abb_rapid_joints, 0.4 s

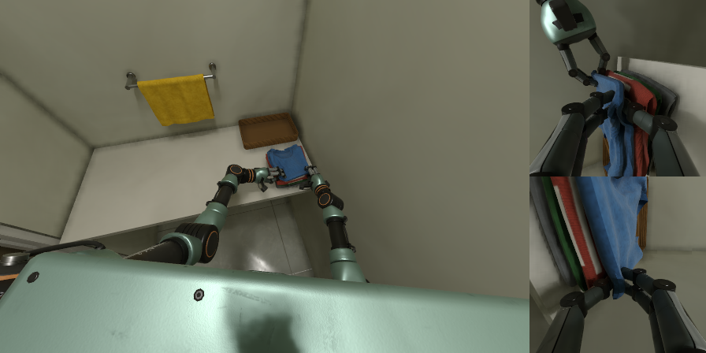R joints 1 -4 79 35 -20 -42, 621 -161 90, 88 22 -42, 41 10 91, 1, tips 0 -9 146, 12 10 147, -12 9 147. L joints 21 -8 52 64 -60 -96, 584 -33 89, 33 -85 -41, -15 38 -91, 3, tips 0 10 146, 12 -10 148, -12 -9 148. Torso joints 842. Base. Head 5 57. Camera 124 6 790, 54 5 -84, 9 -100 0
T_ROB_R: MoveAbsJ [1.3,-3.5,79.1,34.6,-19.8,-42.2], vmax, fine, tool0;
T_ROB_R: g_MoveTo 1.4;
T_ROB_R: Set_thumb [0.0,-9.0,146.2];
T_ROB_R: Set_index [11.5,10.0,146.8];
T_ROB_R: Set_middle [-11.5,9.1,147.1];
T_ROB_L: MoveAbsJ [21.2,-7.6,51.6,64.2,-59.9,-96.5], vmax, fine, tool0;
T_ROB_L: g_MoveTo 2.7;
T_ROB_L: Set_thumb [0.0,10.3,145.9];
T_ROB_L: Set_index [11.5,-10.0,148.1];
T_ROB_L: Set_middle [-11.5,-8.9,147.7];
Set_torso [841.9];
Set_base [0.0,0.0,0.0];
Set_head [5.0,57.0];

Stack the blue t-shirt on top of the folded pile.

T_ROB_R: MoveAbsJ [0.3,-3.2,80.1,35.1,-20.0,-42.3], vmax, fine, tool0;
T_ROB_R: g_MoveTo 0.4;
T_ROB_R: Set_thumb [0.0,22.5,125.6];
T_ROB_R: Set_index [11.5,-15.1,133.5];
T_ROB_R: Set_middle [-11.5,-16.6,133.4];
T_ROB_L: MoveAbsJ [21.1,-7.5,51.8,64.2,-60.0,-96.5], vmax, fine, tool0;
T_ROB_L: g_MoveTo 0.0;
T_ROB_L: Set_thumb [0.0,-21.4,125.7];
T_ROB_L: Set_index [11.5,17.4,133.1];
T_ROB_L: Set_middle [-11.5,17.6,132.5];
